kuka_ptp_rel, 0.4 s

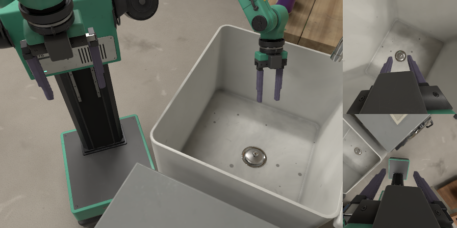R joints 149 7 -125 61 -30 103 -138, 391 6 1145, 0 0 -100, 0 -100 0, 80. L joints 33 132 -67 116 140 -31 -46, 308 518 839, 48 -8 -88, -19 -98 -1, 42. Torso joints 658. Camera 807 46 1562, -58 19 -79, 31 95 0

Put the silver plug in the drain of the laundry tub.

R: PTP_REL {A1 -0.09, A2 -0.09, A3 -0.04, A4 -0.21, A5 0.00, A6 0.07, A7 -0.09}
L: PTP_REL {A1 9.07, A2 4.29, A3 2.68, A4 1.75, A5 -4.74, A6 -10.32, A7 6.65}
